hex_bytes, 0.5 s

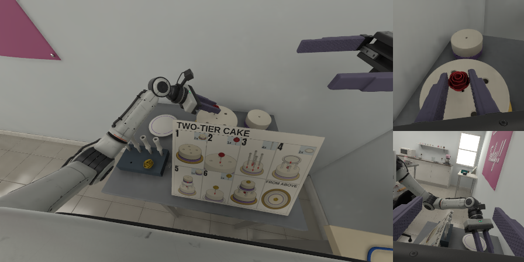R 241 111 266, -99 7 7, 7 -4 100, 128. L 83 385 450, 80 55 25, 31 -1 -95, 36. Base. Camera 547, 0 77 63, 100 0 0

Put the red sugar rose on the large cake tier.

8008008008008008000008088208BF7DE7F682FBD2800800800
